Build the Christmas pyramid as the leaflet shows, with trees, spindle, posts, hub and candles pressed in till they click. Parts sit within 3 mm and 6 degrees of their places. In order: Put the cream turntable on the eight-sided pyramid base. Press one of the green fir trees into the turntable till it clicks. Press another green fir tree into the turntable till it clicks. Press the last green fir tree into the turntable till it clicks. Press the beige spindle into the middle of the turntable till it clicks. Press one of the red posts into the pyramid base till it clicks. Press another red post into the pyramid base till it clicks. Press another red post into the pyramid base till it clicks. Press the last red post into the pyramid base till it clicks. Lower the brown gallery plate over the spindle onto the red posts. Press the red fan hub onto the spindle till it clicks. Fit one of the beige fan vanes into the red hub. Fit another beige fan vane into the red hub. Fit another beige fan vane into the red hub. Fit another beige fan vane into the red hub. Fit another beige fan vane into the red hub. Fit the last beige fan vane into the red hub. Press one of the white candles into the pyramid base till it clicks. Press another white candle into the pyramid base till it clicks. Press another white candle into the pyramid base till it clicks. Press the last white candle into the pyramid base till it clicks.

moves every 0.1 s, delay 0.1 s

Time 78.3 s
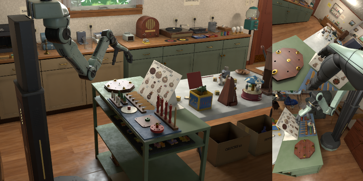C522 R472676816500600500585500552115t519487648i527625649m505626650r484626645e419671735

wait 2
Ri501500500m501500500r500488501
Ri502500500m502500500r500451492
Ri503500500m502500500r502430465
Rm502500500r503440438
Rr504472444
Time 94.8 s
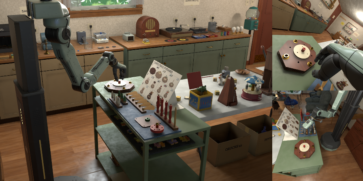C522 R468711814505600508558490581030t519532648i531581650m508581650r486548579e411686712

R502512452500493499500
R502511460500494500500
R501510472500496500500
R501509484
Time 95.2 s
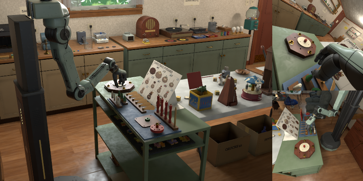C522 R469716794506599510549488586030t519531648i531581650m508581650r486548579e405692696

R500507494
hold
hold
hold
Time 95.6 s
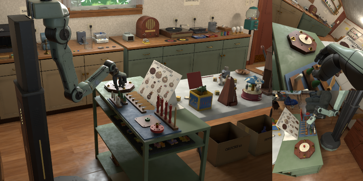C522 R470718790506599510548489587030t519531648i531581650m508581650r486548579e404692693

hold
hold
R501506500
R501512500500499501500
R500517500
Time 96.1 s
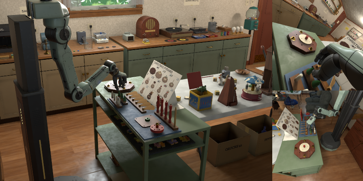C522 R470719790506599510548489587030t519531648i531581650m508581650r486548579e404692693

R500518500t500501500i500499500m500498500
R499517500t500505500i500495500m500495500
R499513499
R500507499t500504500i500495500m500495500
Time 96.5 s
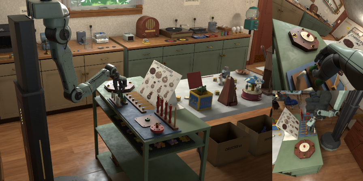C522 R470727790505599509548489587027t519533649i531580650m508579650r486548579e403693692

R501502500t500504500i500495500m500495500
Ri500495500m500495500
Rt500504500i500495500m500495500
Rt500504500i500495500m500495500
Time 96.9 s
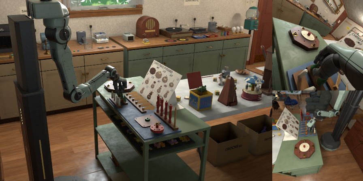C522 R470729789505599510548489587015t520538649i531573650m508573650r486548579e402693691

Rt500504500i500495500m500495500
Rt500499500i500499500m500495500
Rm500495500
Rt500502499i500498499m500500499
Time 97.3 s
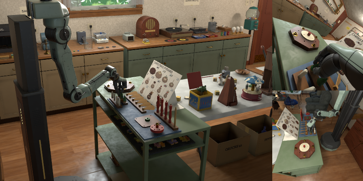C522 R470729789505599510548489587009t519540649i531569651m508567650r486548579e402693691

R500499500t501512497i499493498m500498498r500500499
R500494500t501518495i499491497m500496497r500500496
R500488500t502518495i498491497m500493497
R500486500t502518495i498490497r500500496
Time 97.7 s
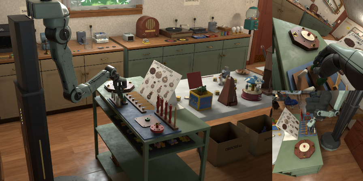C522 R470728789505599510548489587006t519542648i531568650m508566649r486548578e403693691

R500487500t502517494i497489496m499492496r500500497
R500492500t502517494r500500497
Rr500501497
hold
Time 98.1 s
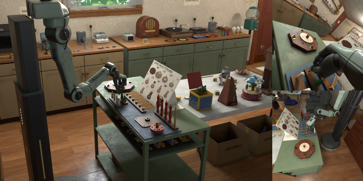C522 R470723789505599510548489587005t519543648i531569650m508565649r486548573e403692692

R500500500t503518494r500501497
R500499500i498488495r500501497
R500494501t503519493r500501497
R500487505m500492496r500501498
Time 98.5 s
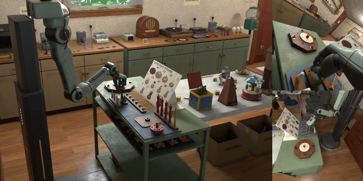C522 R470722789505599510548489587003t519543648i532569650m508564648r486550569e403692692

R500479515500501500500t503520493i496486495m500495498r500502498
R500474527499502500500i496484494
R500476540499504500500t503519493m500498500
R501482548499506500500t504520492i495482493m500497499
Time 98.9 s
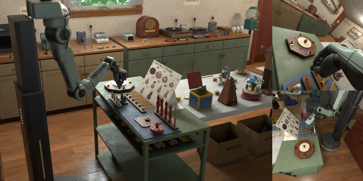C522 R470713798505599509550489586001t519545648i532570651m508560647r486552567e407691698

R501488552499507500500t504521492i495481493
R500493553499507500500
R498497553500507499500
R497499553501506499500
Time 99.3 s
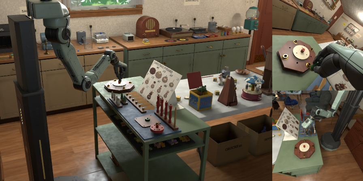C522 R470708821505600506558492581000t519546647i533569651m508560647r486552567e413684717

R497502553501505499500t505522492i494480492m500498500
R498504552501505499500
R498506548501505499500
R498508542501504500500
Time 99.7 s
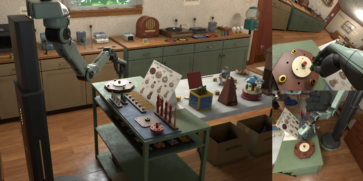C522 R468710844507600506565492576000t519546648i533569651m508559647r486552567e416673735

R498511536501503500500i494478491
R499515530501502499500
R498519525501502499500
R499519515
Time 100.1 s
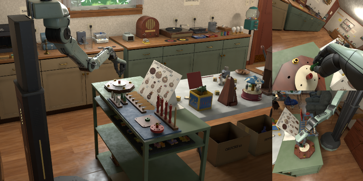C522 R467715859507600505568492573000t518546648i533569651m508559647r486552567e417661749

R500516506
R500510500t506522492m500499500
hold
hold
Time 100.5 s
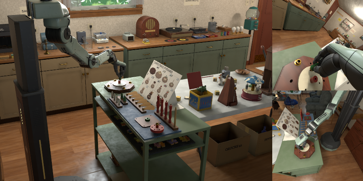C522 R467720862507600505569491572000t519546648i533569651m508559647r486552567e417656753

R501501500501500500500
Rt507522491i494477490m499500500
hold
hold
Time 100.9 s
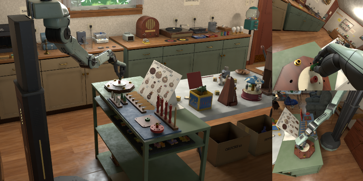C522 R467721862507600506569490572000t518547648i534568651m507559648r486552567e417656753

R499500499t502514495i495491497m500494497
R499501499498500499500t501511496
R499503500t501513495i496493497m500493496
Rt502516494i497490496m500492496
